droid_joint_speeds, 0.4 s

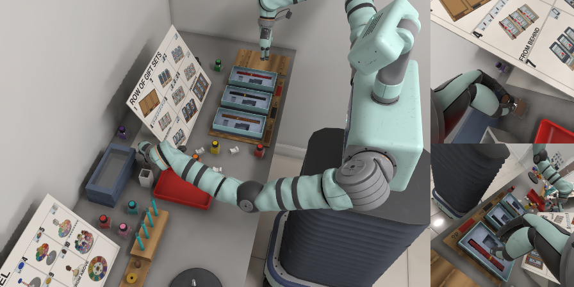R joints 85 99 -92 100 152 -80 -61, 404 -414 152, -3 -20 -98, 0 98 -20, 20, tips 13 23 105, 20 55 105, 5 55 105. L joints 59 11 -7 50 49 -61 -3, 710 105 48, 17 -9 -98, -85 48 -19, 10, tips 13 -23 104, 15 -54 105, 5 -37 57. Torso joints 239. Base. Camera 275 792 1142, 16 -59 -79, -96 -26 0

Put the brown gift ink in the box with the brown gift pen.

[0.00, 0.00, 0.00, 0.00, 0.00, 0.00, 0.00, 0.76, 0.000, 0.000, 0.000, 0.000, 0.000, 0.000, 0.000, 0.000, 0.000, 0.01, 0.00, 0.00, 0.02, 0.00, -0.03, 0.02, 1.00, 0.000, 0.000, 0.000, 0.000, 0.000, 0.000, 0.000, 0.000, -0.004, 0.000, 0.000, 0.000, 0.000]
